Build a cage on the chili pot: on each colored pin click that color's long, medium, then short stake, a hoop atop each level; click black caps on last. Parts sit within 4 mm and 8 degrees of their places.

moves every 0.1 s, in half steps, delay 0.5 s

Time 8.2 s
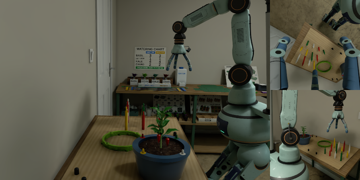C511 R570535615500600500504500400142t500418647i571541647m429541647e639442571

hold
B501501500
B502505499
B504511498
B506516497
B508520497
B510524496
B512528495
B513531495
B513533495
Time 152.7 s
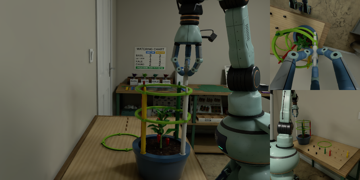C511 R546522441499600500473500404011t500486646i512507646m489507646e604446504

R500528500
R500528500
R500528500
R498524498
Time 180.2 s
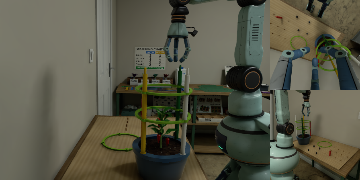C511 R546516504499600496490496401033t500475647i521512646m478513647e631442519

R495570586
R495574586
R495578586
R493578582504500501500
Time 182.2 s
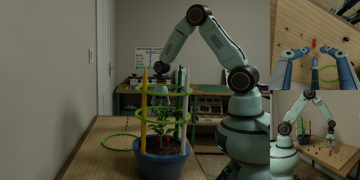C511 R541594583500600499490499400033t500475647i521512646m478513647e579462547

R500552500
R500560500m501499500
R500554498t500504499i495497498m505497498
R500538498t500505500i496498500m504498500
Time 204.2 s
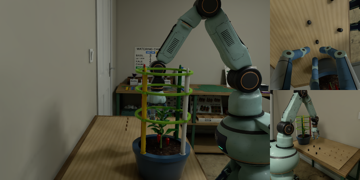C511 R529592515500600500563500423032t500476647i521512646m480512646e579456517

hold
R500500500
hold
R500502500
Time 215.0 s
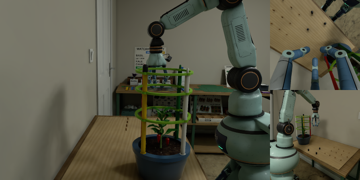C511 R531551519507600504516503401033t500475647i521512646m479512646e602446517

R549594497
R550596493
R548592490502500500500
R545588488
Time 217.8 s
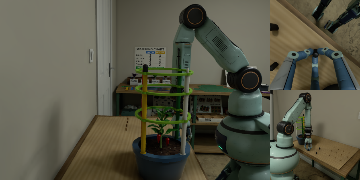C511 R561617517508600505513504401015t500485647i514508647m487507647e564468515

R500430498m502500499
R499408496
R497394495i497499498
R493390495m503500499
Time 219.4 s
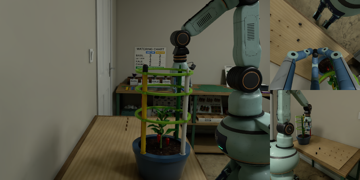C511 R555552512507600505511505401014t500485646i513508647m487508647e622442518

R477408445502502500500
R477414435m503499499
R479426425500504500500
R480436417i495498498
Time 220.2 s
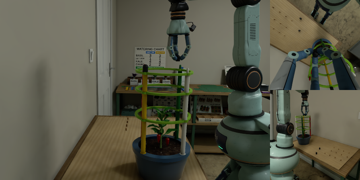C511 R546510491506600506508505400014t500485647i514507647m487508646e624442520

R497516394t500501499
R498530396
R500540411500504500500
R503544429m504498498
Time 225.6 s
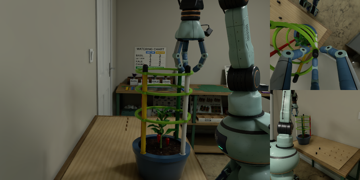C511 R546518441502600505504505400034t500475646i521512646m478512646e602447502

R484462599
R483482605
R480496608500500502500
R481514606
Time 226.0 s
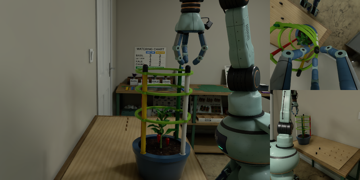C511 R545510443502600505504505400034t500475646i521512646m478512646e604446504

R483528605
R482540600
R483552594
R484564591
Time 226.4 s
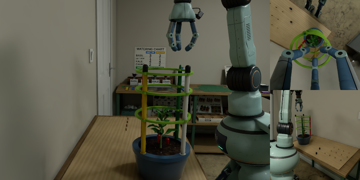C511 R542501464502600504504504400034t500475646i521512646m478512646e610444513

R485570585500500502500
R486578577
R487584573
R486590567
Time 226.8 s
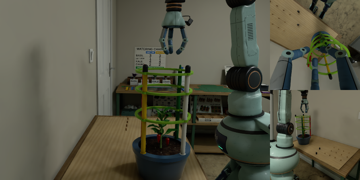C511 R538507487501600503504503400034t500475646i521512646m478512646e618442518

R487594561
R490598557500500502500
R490600553
R491604547
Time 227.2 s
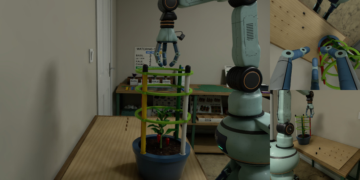C511 R535522505501600502504502400034t500475646i521512646m478512646e619442518

R493606541
R493606537
R494608535500500502500
R494610531
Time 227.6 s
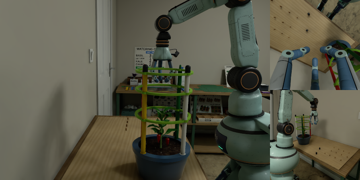C511 R533544521501600501504501400034t500475646i521512646m478512646e609444518

R495610528500500502500
R496612522
R496610520
R497600516
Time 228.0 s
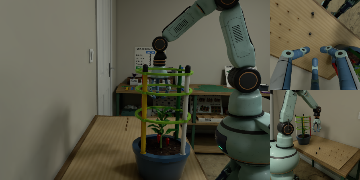C511 R531567530501600501504501400034t500475646i521512646m478512646e594449520

R498586510500500502500
R499564504
R500542502
R502520500
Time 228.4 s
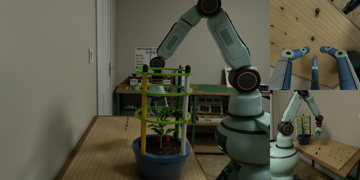C511 R530588535501600500504500400034t500475646i521512646m478512646e581455524

hold
hold
R500500500
R500504500
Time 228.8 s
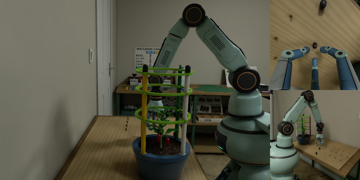C511 R530606537500600500504500400034t500475646i521512646m478512646e567466528

R500516500
R500530500
R498536500t500504499i495497498m505497498
R500536500t500504500i496498500m504498500
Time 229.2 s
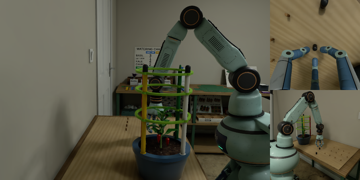C511 R530609537500600500504500400034t500475646i521512646m478512646e566467528

R500522500t500503499i498499499m502499499
R500508500t500509497i490494496m510494496
Rt500504501i497499501m503498501
Ri499500502
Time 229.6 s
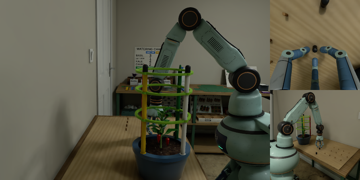C511 R530612537500600500504500400034t500475646i521512646m478512646e563470529

Rt500498501i502501501m498501501
Rt500510496i488493494m512493494
Rt500518490i478487486m522487486
Rt500501500i499500500m501500500
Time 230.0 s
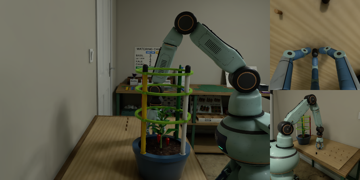C511 R530617537500600500504500400018t500483645i514508644m486508644e560473529

Rt500507496i491495495m509496495
Rt500515492i482489488m518491488
R500498500t500518490i478487485m522488485
R500482500m521489486
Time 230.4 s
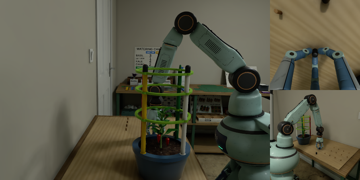C511 R530617537500600500504500400015t500484646i513508645m487508645e560473529

R500460498t500516491i478487485
R497432491
R495408483
R494396477
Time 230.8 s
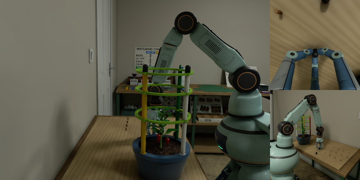C511 R530617537500600500504500400012t500486645i512507644m488506644e560473529

R492394474
R489394472
R489394470
R490394468498500498500
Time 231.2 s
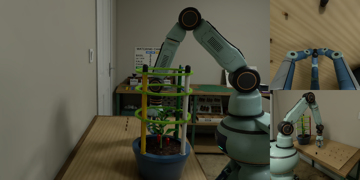C511 R530609536499600500504500400011t500486645i512507644m489506644e566467528

R488394465m521491487
R488398463
R489398461
R487396459
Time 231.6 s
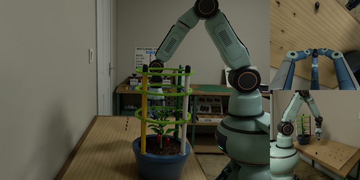C511 R528586531499600500504501400011t500486645i512507644m489506644e582455522

R485398457
R483402456
R484404454
R483406448
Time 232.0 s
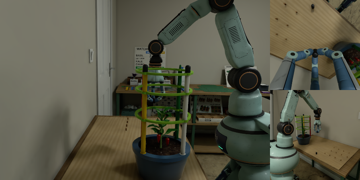C511 R526562524499600500504500400011t500487645i512507644m489506644e596448519

R482406444
R478410439
R477416435
R474424428
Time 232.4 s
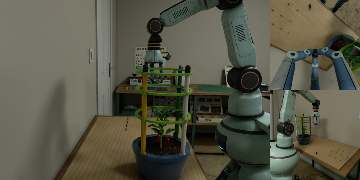C511 R522540514500600500504500400011t500487645i512507644m489506644e604445517

R472436420
R469464411
R467494413
R474524432
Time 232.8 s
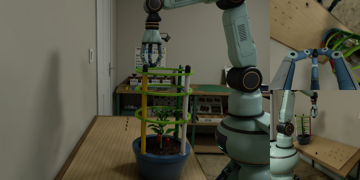C511 R518519502500600501504501400011t500487645i512507644m489506644e604445515

R483542458
R493530481i478486484m521492487
hold
hold
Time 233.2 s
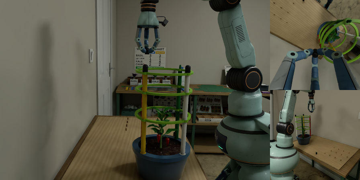C511 R513505485500600501504501400011t500487645i512507644m489506644e596448511

hold
R509506506502500500500
R518510511504500501500
R515510509
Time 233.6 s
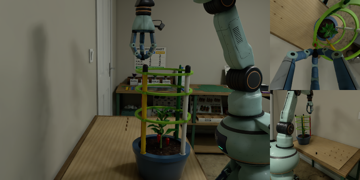C511 R509511475500600501504501400011t500487645i512507644m489506644e590451507

R504512503
R498516500
R498520500
R500522500
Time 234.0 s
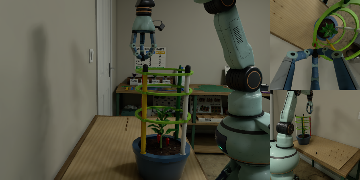C511 R510512476500600501504501400011t500487645i513507644m489506644e592450507

R502524500
R500526500
R500528500
R500526500i478488485m520492488
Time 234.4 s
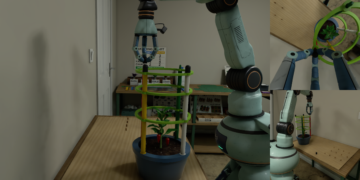C511 R511514477500600502504502400011t500487645i513507644m489506644e592450508

R498520500i479488486m520488487
R498508500
R500494500
R500494500
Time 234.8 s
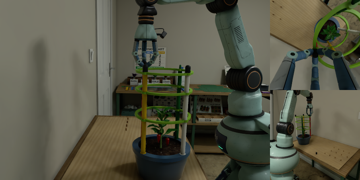C511 R511518477499600502504502400010t500487644i513507644m489506644e592450508

hold
hold
Rt500508496i488493494m511494494
R500498500t500500499i499500500m501500500
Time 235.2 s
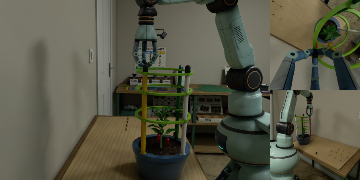C511 R511518477499600502504502400011t500487644i513507644m489506644e592450508

Rt500498500i502501500m498501500
Rt500496500i503502500m497502500
Rt500493500i506503500m494504500
Rt500492501i507504501m492505501
Ri505503502m493504502
R500494500t500497501
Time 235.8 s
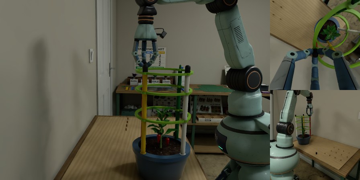C511 R511518477500600502504502400014t500485645i514508645m488507645e592450508

R502478500i501501501
R508460512t500499501
R522450534
R538460560
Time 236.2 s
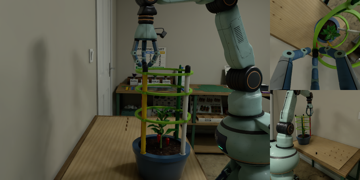C511 R511518477500600502504502400028t500478645i520511645m482511645e592450508

R551490576
R554522583
R553544581502500498500
R549558576503500496500
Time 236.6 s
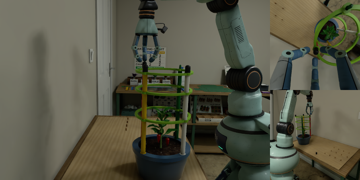C511 R512512479499600502504502400033t500475646i521512647m479512646e593449508

R546566571
R543572567
R541576564
R540578562502500498500
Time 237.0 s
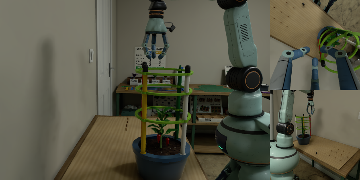C511 R525513497500600501504501400033t500475647i521512647m479512646e610444516

R538584558
R535586555502500498500
R533588555
R531588552500500498500
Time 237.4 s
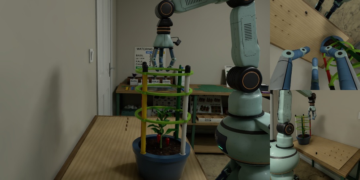C511 R535530513501600502504502400033t500475647i521512647m479512646e618442517

R532592548
R530594546502500498500
R528594546
R527596543
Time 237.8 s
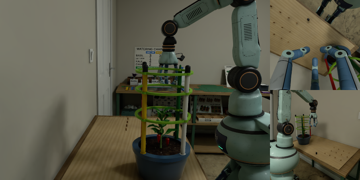C511 R543549525502600502504502400033t500475647i521512647m479512646e617443517

R527598541
R525600541502500498500
R522602536
R519598532
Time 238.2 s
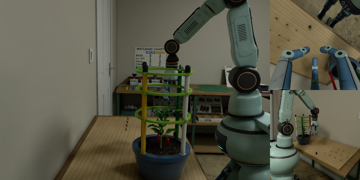C511 R550569536504600502504502400033t500475647i521512647m479512646e607444519

R516588525
R513572519
R506550511
R501528504
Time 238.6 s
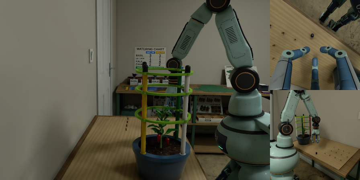C511 R556588543505600502504502400033t500475647i521512647m479512646e594449525

R500512500
hold
hold
hold
